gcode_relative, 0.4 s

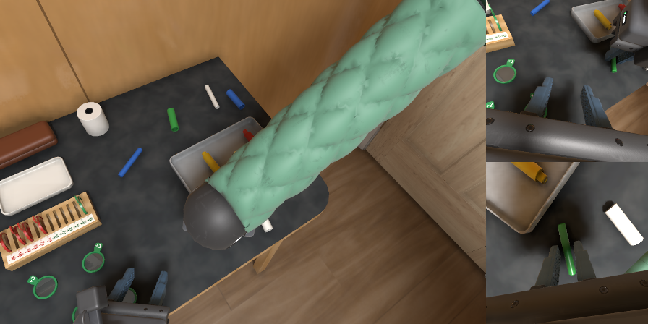R 672 -469 836, 4 -29 -96, -99 -13 0, 21. L 763 -334 880, 9 -76 -64, -99 -12 1, 43. Camera 632 -264 1419, 4 -51 -86, -98 -20 8

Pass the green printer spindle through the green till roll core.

T1 G91 G1 X0.0 Y-0.7 Z6.7 A0.0 B0.0 C0.0 S19.3
T2 G91 G1 X-3.0 Y-3.1 Z0.0
